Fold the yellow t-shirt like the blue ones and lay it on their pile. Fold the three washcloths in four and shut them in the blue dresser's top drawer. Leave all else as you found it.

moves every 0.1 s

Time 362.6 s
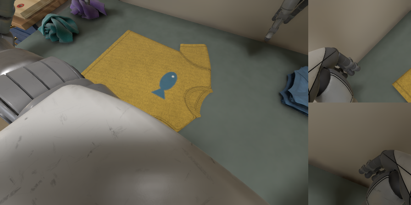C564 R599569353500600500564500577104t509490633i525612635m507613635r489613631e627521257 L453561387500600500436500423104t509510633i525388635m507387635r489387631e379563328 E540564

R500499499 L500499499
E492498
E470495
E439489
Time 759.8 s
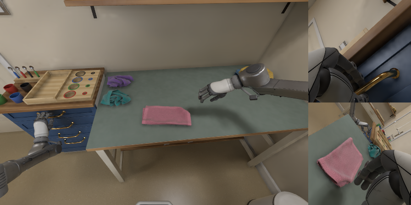C546 R572622371485595529401487493042t514521634i525580635m507580635r489580631e639549289 L334666377477533592508595468005t517458632i524439633m506435634r489433631e372611269 E500546

Li501500501m500503501r500504500
Li501498502
Lt500494499i500502500m500501500
Lt502478493i498510497m500505498
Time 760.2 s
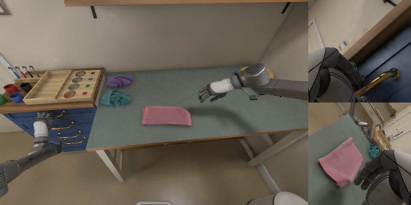C546 R572622371485595529401487493042t514521634i525580635m507580635r489580631e639549289 L334666377477532592508595469008t517462633i525438635m506437635r489437631e372611269 E500546

Lt500498500i500501500m500501500
Lt500497499i500501500m500502500r500503500
Lt500490496i500503499m500502499r500503499
Lt501487495i499506497r500503499
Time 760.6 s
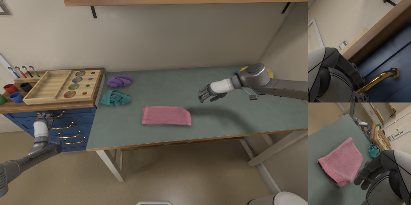C546 R572622371485595529401487493042t514521634i525580635m507580635r489580631e640549289 L334666377477532592508595469000t517458632i524443633m506440634r489438631e372611269 E500546

Lt501485494i499506497m500503498r500503499
Lt502475488i498510495m500505497r500505498
Lt503471485i498512494m499506497r500506498
L501497498t503471485i498513494m499506498
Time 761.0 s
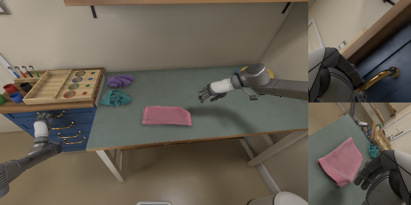C546 R572622371485595529401487493042t514521634i525580635m507580635r489580631e640549289 L334666377477532592508595468000t518455631i523445632m506444632r489438631e373611269 E500546

Lt503471485
Lt503472485r500506497
Lt503471485i499514494m500505498r500507497
Lt503471485
Lt502471485r500506498
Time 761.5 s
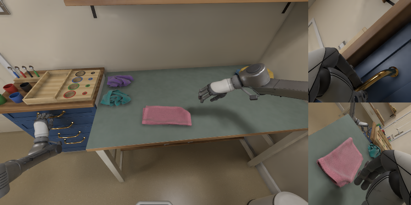C546 R572622371485595529401487493042t514521634i525580635m507580635r489580631e640549288 L334666377477532592507595468000t518455631i519445632m506445633r489438631e373611269 E500546

Lt502471485i502514493
Lt502470485i502515493
L501496497501499500500t502471485
L502495494t502470485i499514494r500507497
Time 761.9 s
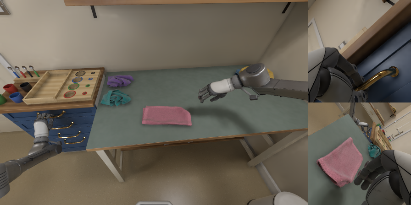C546 R572622371485595529401487493042t514521634i525580635m507580635r489580631e640549288 L334666377477532592507595468000t518455632i524445633m506445633r489438631e373611269 E500546

L502493491501499499500t502470485i497513494m500505498e491493495
L502493490t502470485e491492493
R502499498 L502494488t504468483i497516492m500507496r500506498
L503494485t504468483m500507496
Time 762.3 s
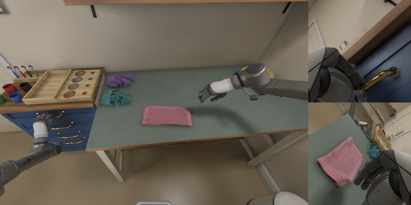C546 R572622371485595529401487493042t514521634i525580635m507580635r489580631e640549288 L335666375477532592508595469000t518455632i523444633m506445633r489437632e372610266 E500546

L503494483t504468483
L502494483t504468483
L502494483t504468483
L502494484t504467483
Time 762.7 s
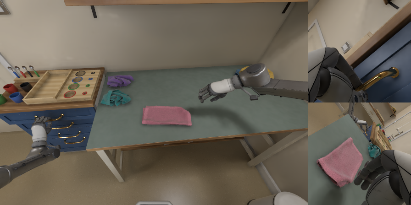C546 R572622371485595529401487493042t514521634i525580635m507580635r489580631e640549288 L335666370476532592508595469000t518455632i519446633m506446633r489439632e368608262 E500546

L502494485t504467483
L501494490t504467483
Lt504467482m499505497
Lt504467482
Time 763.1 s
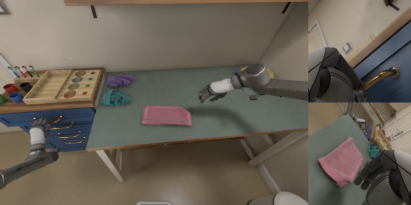C546 R572622371485595529401487493042t514521634i525580635m507580635r489580631e640549289 L336666366476532592508595469000t518456632i519446633m506446633r489439631e366607259 E500546

Lt504466482
L501495497t504466482i502515493
L501495494500500500500t504466482
L501496490t504467482m500505498
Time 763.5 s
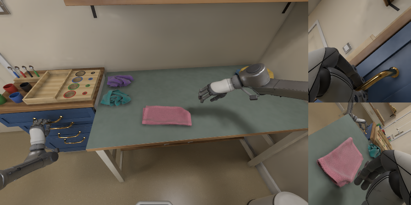C546 R572623371485595529401487493042t514521634i525580635m507580635r489580631e640549288 L336666365477532592508595469000t518455632i524446633m505446633r489439631e366607259 E500546

L502496485t504467482i496516492
L503495482t504466482
L503496479t504466482i495517491
L503496477t505466482e491490487
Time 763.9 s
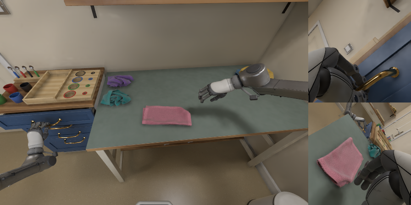C546 R572622371485595529401487493042t514521634i525580635m507580635r489580631e640549288 L336666360476532592508595469000t518455632i525446633m505447633r489439631e363606254 E500546

L503495475t505466482i495518491m500505497
L503495474t505466482i497518491
L503496473t505466482
L503496473t505466481i497518490
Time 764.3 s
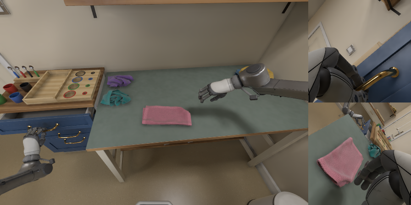C546 R572622371485595529401487493042t514521634i525580635m507580635r489580631e640549289 L337666350476532592508595469000t518455633i524446634m505447633r489439631e360603248 E500546

L503496473t505466481
L503496474t505465481
L503496475t506465481
L503496476t506465481
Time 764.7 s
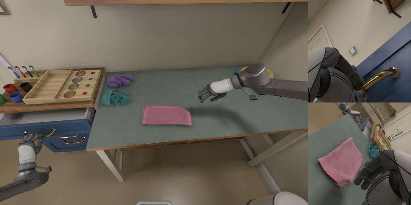C546 R572622371485595529401487493042t514521634i525580635m507580635r489580631e640549289 L338666340476532592508595469000t518455633i523446633m505447633r489439631e357600241 E500546

L502496478t506465481e495490491
L502495480t506465481
L502496482t506465481
L502496484t506465481
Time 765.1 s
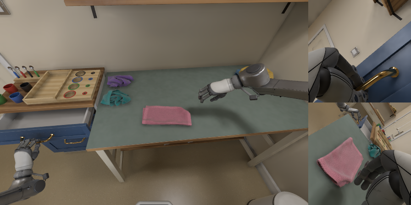C546 R572623371485595529401487493042t514521634i525580635m507580635r489580631e640550289 L339666333476532592508595469000t518455633i523446633m505447633r489439631e356598238 E500546

L501496487t506465482i497519490
L501496490t506465482
L501496493t506465481i497519489
Lt506465481i496521488
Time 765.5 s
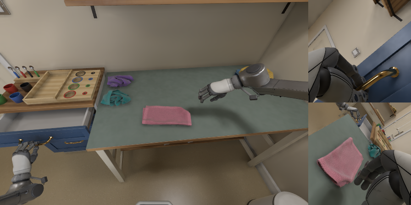C546 R572623371485595529401487493042t514521634i525580635m507580635r489580631e640550289 L339666330477532592508595469000t518455633i524446634m505447633r489439631e356598236 E500546

hold
hold
L501496496499500500500t507465481i497520489
L501495494
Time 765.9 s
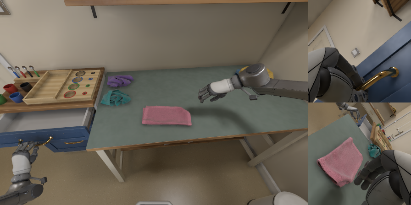C546 R572623371485595529401487493042t514521634i525580635m507580635r489580631e640550289 L339666329477533592508595468000t518455633i523446633m505447633r489439631e355597236 E500546

L501495492
L501496491500500499500
L501496491
L501495491
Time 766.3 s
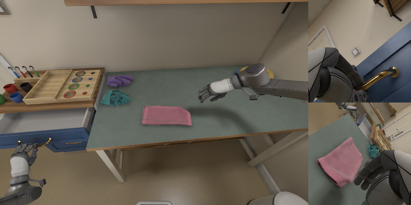C546 R572623371485595529401487493042t514521634i525580635m507580635r489580631e640549289 L339666327477533592508594468000t518455633i524446633m505447633r489439631e355596235 E500546

L501496491
L501496491
L501495491
L501495491
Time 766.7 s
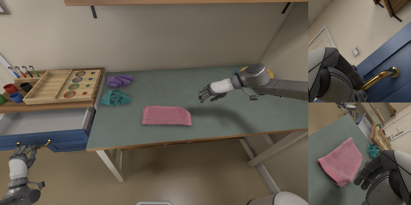C546 R572623371485595529401487493042t514521634i525580635m507580635r489580631e640550289 L340666324477533592508594468000t518455633i524446633m505447633r489439631e355596233 E500546

L501496491t508465480m501504498r500504499
L501495491
L501495491
L501495491t508465480m499502499r500505498
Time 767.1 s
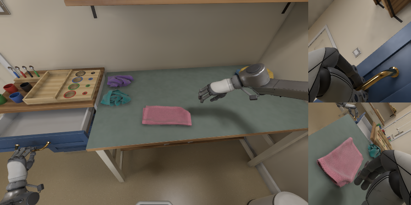C546 R572623371485595529401487493042t514521634i525580635m507580635r489580631e640550289 L340666322477533592509594468000t518455633i524446633m507447633r489439632e354595232 E500546

L501495492m499506497
L501495492
L501495491
L501495491
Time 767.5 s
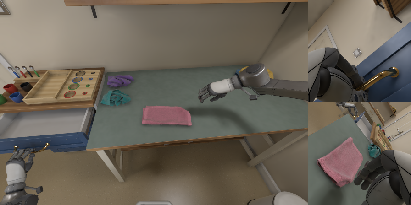C546 R572623371485595529401487493042t514521634i525580635m507580635r489580631e640550289 L340666319477533592508594468000t518455633i524446633m507447633r489439632e354595230 E500546

L501495491t509465480
L501495491t509465480
L501495491t509465480
L501495491t509464480
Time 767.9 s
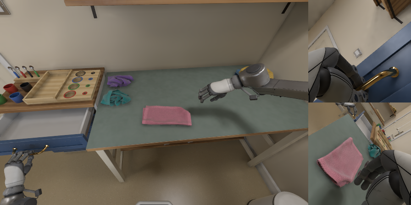C546 R572623371485595529401487493042t514521634i525580635m507580635r489580631e640550289 L341666317477533592508594468000t518455633i524446633m507447633r489439632e354594229 E500546

L501495491t510464480
L501495491t510464480
L501495493t510464480m499505497
L501495495t510464480e498496502
